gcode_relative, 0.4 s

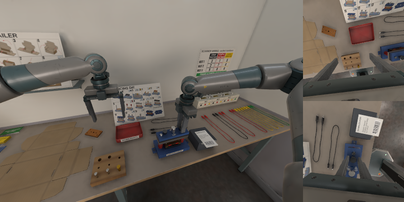R 518 -289 950, 0 0 -100, -100 -2 0, 35. L 586 89 1047, 0 0 -100, 0 -100 0, 128. Base. Camera 144 -22 1375, 84 -20 -50, -24 -97 0

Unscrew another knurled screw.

T1 G91 G1 X-0.6 Y0.5 Z0.7 A0.0 B-0.3 C47.5 S0.0
